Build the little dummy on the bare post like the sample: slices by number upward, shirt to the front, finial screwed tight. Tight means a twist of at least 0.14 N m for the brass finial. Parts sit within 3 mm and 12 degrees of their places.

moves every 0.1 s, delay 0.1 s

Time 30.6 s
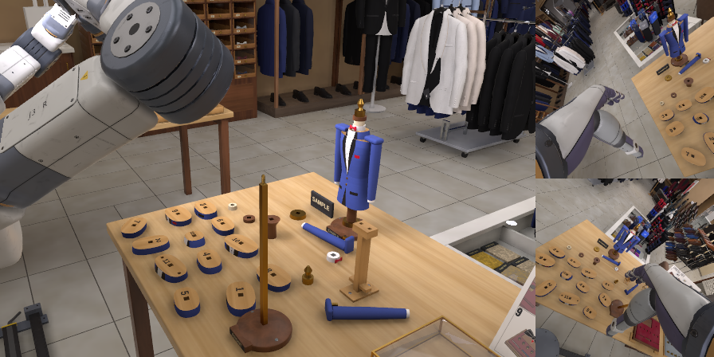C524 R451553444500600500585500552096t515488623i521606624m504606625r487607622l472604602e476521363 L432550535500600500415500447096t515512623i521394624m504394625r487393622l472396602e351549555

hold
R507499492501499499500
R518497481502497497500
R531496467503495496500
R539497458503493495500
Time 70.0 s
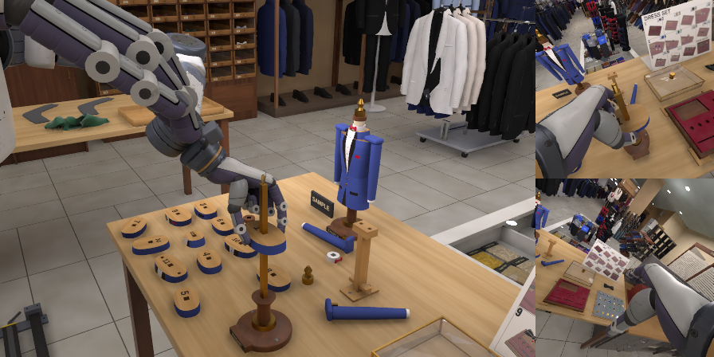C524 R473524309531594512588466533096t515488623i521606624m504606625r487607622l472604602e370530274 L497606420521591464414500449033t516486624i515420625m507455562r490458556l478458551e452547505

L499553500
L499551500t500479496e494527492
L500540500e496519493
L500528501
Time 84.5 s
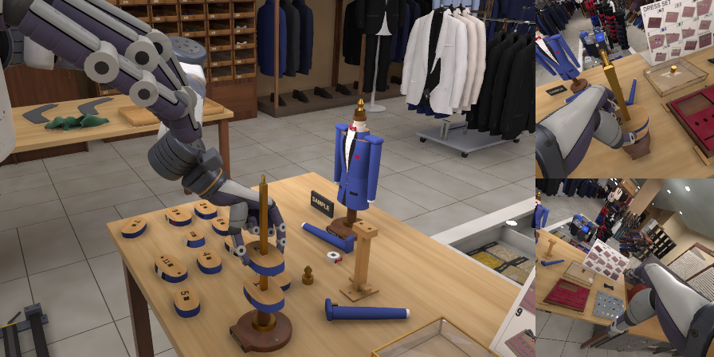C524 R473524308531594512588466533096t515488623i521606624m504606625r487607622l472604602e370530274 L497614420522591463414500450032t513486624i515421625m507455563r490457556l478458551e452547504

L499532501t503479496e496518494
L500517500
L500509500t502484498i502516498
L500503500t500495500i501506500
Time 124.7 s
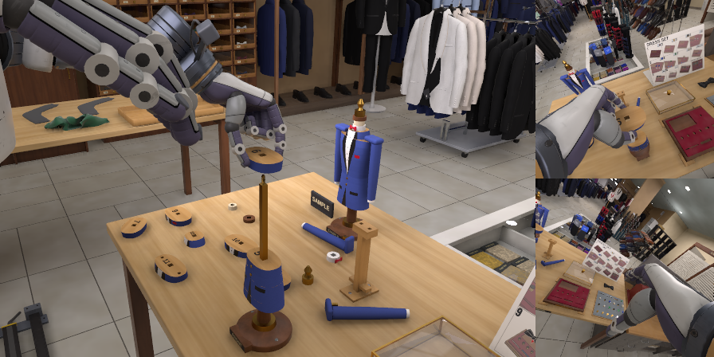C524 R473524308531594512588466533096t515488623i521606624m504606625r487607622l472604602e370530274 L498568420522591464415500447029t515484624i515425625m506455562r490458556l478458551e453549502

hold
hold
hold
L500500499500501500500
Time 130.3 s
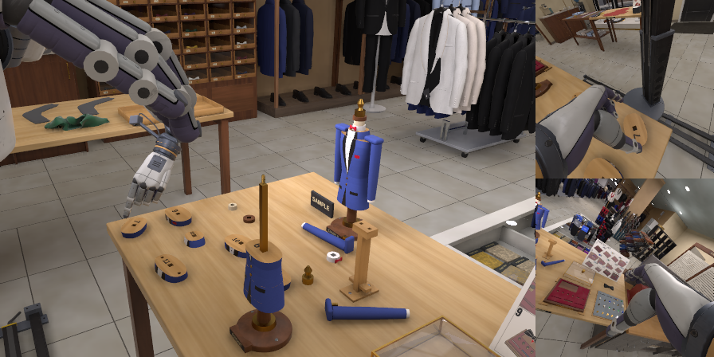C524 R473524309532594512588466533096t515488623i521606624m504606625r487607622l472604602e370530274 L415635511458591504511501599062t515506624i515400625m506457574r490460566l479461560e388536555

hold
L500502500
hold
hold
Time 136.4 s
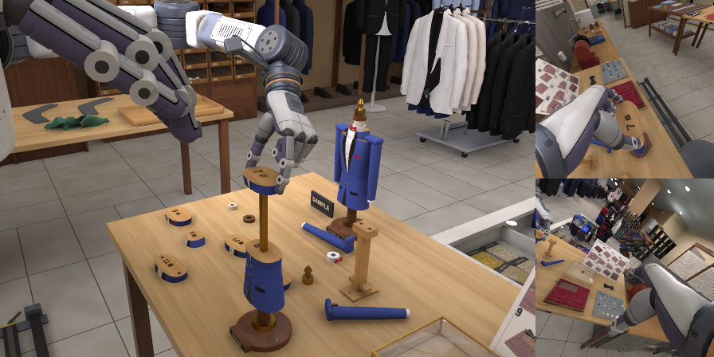C524 R473524308531594512588466533096t515488623i521606624m504606625r487607622l472604602e370530274 L498578420464591478448500585052t516498625i515408626m506455562r490457556l478459551e451530513

L500548500e500523497
L500551500e500526495
L500549500e500526494
L500537500e500518495
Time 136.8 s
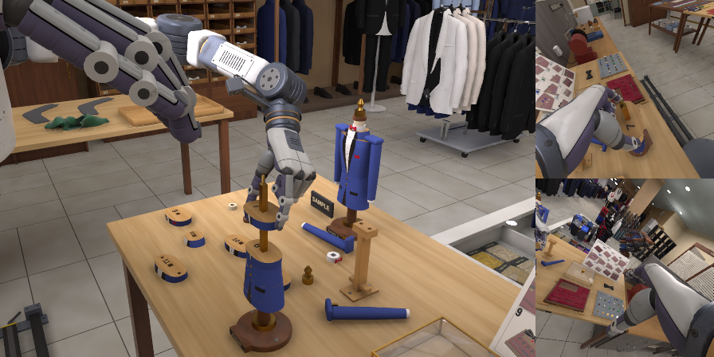C524 R473524309531594512588466533096t515488623i521606624m504606625r487607622l472604602e370530274 L498596420464591478448500585052t516498625i515408626m506455562r490457556l478459551e451539511

L499528500
L500515500
L500508500t500484500i500516500
Lt500495500i500505500
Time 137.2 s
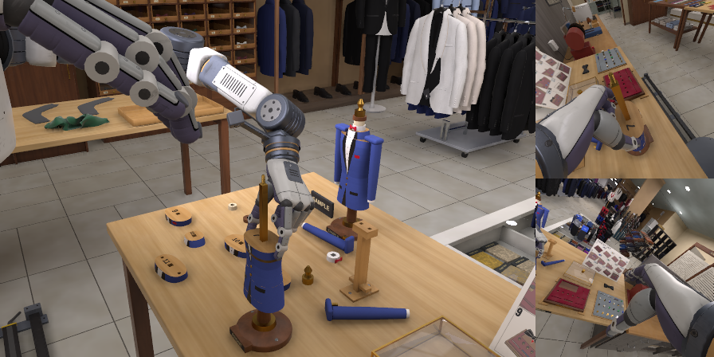C524 R473524308531594512588466533096t515488623i521606624m504606625r487607622l472604602e370530274 L498606420464591478448500585052t516498625i515408626m506455562r490457556l478459551e451543510

L500501500t500501500i500499500
Lt500503500i500497500
Lt500504500i500496500
hold
Lm500501503r500502502l500501502
Lt500501500i500499500m500502507r500501504l501503503
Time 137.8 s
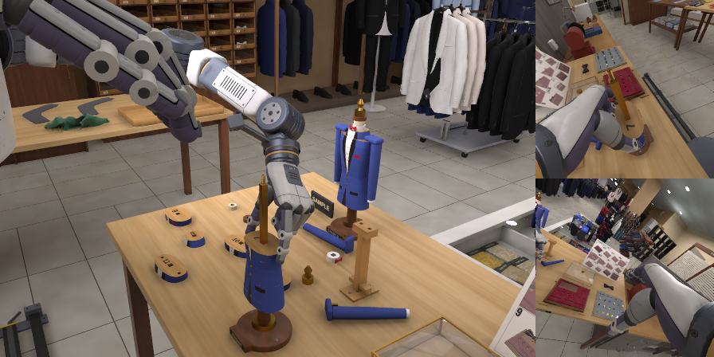C524 R473524309531594512588466533096t515488623i521606624m504606625r487607622l472604602e370530274 L498606420464591478448500585059t515503624i515403625m506455563r490457556l478459551e451543510

L504495502t500501500m500502507r500502507l500502505
L511486507m500501507
L519482515500497500500t500489500i501506500m500500506r500501506l500500505
L525485526500490500500i501507500m500499504
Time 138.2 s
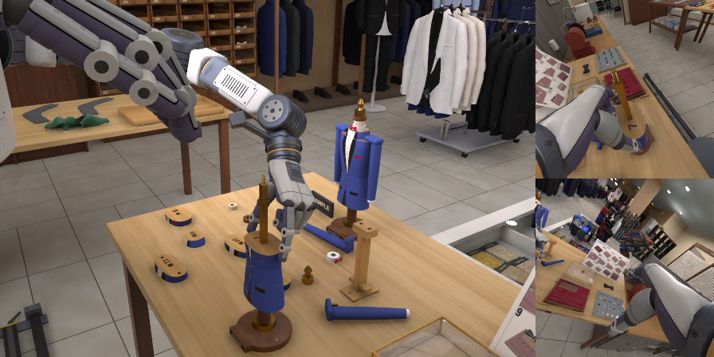C524 R473524309531594512588466533096t515488623i521606624m504606625r487607622l472604602e370530274 L501603421464591478447500585059t515504624i515403625m506457571r490459563l478461556e451542510

L520497533500480500500t499496500e488491523
L509510535500470500500t500498500i500505500e482485533
L497518530500468500500t500495500i500507501m500500499
L492519523499471500500t500498500i499503500m499500500
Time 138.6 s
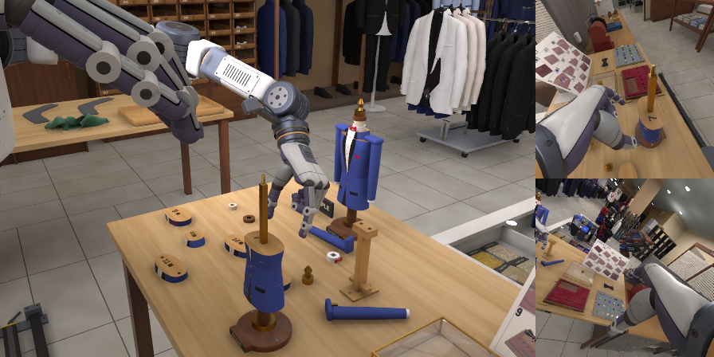C524 R474524309531594512588466533096t515488623i521606624m504606625r487607622l472604602e370530274 L507603433472591469425500567046t515495625i516411625m506456574r490460566l478461559e445537520

L494516516500476500500t500495500i500507500m500500499r500500499
L495516514500478500500t500501500i500499500m500500501r500501500e497480506
L495516512500480500500i500498500e495491507
L494516512499480501500r500500501e489513512
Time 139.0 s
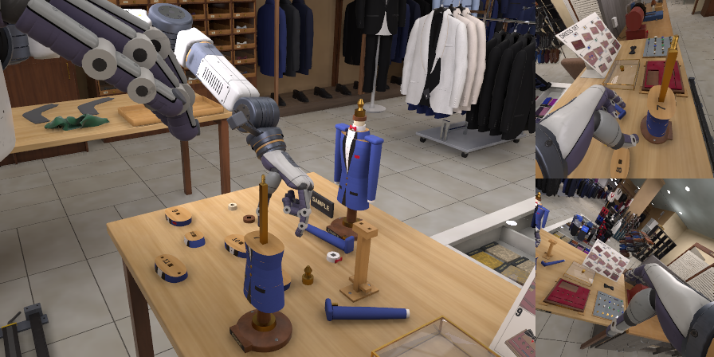C524 R473524309532594512588466533096t515488623i521606624m504606625r487607622l472604602e370530274 L506609439482591462410500543039t515491625i515417626m506456574r490460566l478461559e443531524

L495516512500480501500e483531516
L496516514500479500500e478544516
L496522517500473499500e475550513
L494527521500466500500e475549509
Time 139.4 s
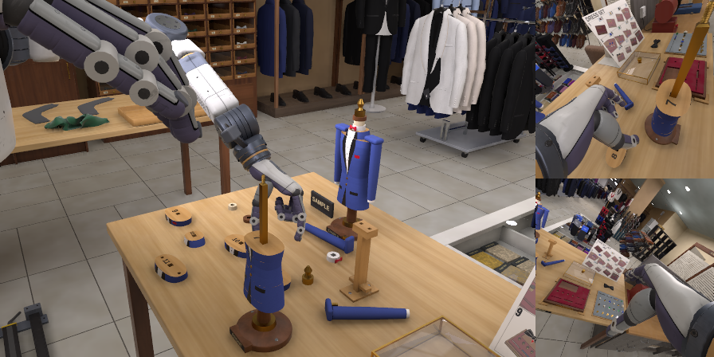C524 R473524309532594512588466533096t515488623i521606624m504606625r487607622l472604602e370530274 L503616444493591458401499514043t515493625i515413625m506456575r490460566l478461559e435545530

L493530523500462500500
L493530523500461499500
L494532522500463499500
L495534521500466499500
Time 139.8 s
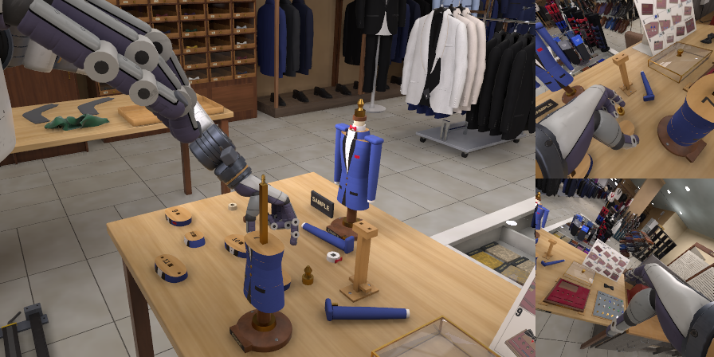C524 R473524309531594512588466533096t515488623i521606624m504606625r487607622l472604602e370530274 L502627453514590460406500466043t515493625i515413625m506456575r490460566l478461560e428561530

L498533516501476500500e498524487
L502529511501486500500e501515489
L503517505
hold
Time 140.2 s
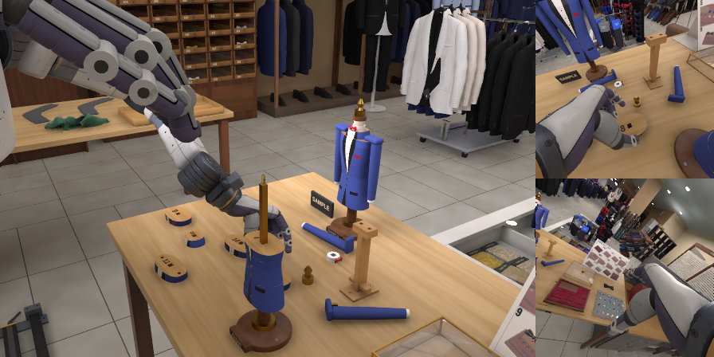C524 R473524309531594512588466533096t515488623i521606624m504606625r487607622l472604602e370530274 L502638459525591466419500441043t515493625i515413625m506456575r490460566l478461560e427568526

hold
hold
L500513499
L500525499500499500500t500496500i500505500
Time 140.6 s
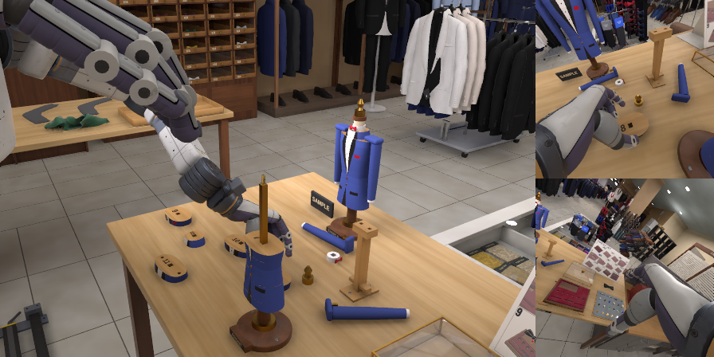C524 R473524309532594512588466533096t515488623i521606624m504606625r487607622l472604602e370530274 L502639459525591466419500441043t515493625i515413625m506456575r490460566l478461559e427568526

L500530499
L500523500i500505500
L500513500t500497500i500505500
Lt500497500i500505500
